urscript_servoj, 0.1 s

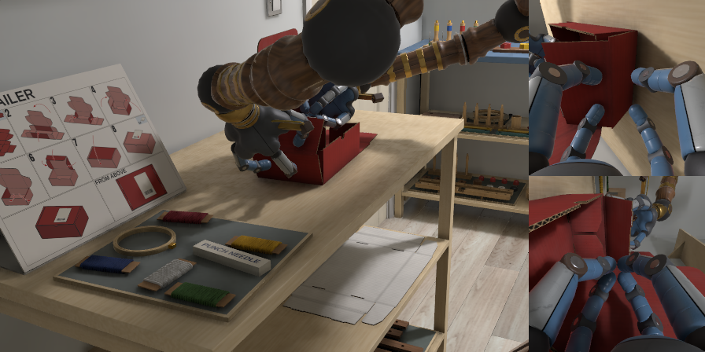R joints 68 33 -98 77 125 -69 -60, 576 -47 118, -2 100 -8, 70 7 71, 10, tips 0 -15 179, 15 0 179, 0 15 179, -15 0 179. L joints 75 54 -115 99 99 -49 -28, 556 136 81, 5 -77 -63, -73 40 -55, 60, tips 0 40 179, 40 0 179, 0 -40 179, -40 0 179. Torso joints 504. Base. Camera -83 1254 485, 49 -81 -33, -86 -51 -5
servoj([1.1813, 0.5842, -1.7102, 1.3391, 2.1879, -1.2081, -1.0483]) # right
rq_move(242) # right
set_thumb([0.000, -0.015, 0.179]) # right
set_index([0.015, 0.000, 0.179]) # right
set_middle([0.000, 0.015, 0.179]) # right
set_ring([-0.015, 0.000, 0.179]) # right
servoj([1.3043, 0.9433, -2.0010, 1.7337, 1.7274, -0.8629, -0.4937]) # left
rq_move(177) # left
set_thumb([0.000, 0.040, 0.179]) # left
set_index([0.040, 0.000, 0.179]) # left
set_middle([0.000, -0.040, 0.179]) # left
set_ring([-0.040, 0.000, 0.179]) # left
set_torso([0.504])
set_base([0.000, 0.000, 0.0000])

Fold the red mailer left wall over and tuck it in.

servoj([1.1616, 0.5608, -1.6835, 1.2858, 2.2236, -1.2506, -1.0926]) # right
rq_move(239) # right
set_thumb([0.000, -0.016, 0.179]) # right
set_ring([-0.017, -0.002, 0.179]) # right
servoj([1.2062, 1.0080, -2.0214, 1.7966, 1.5906, -0.8019, -0.2736]) # left
set_thumb([0.000, 0.039, 0.179]) # left
set_index([0.041, 0.000, 0.179]) # left
set_ring([-0.039, 0.000, 0.179]) # left
set_torso([0.502])
set_base([0.000, 0.000, -0.0002])
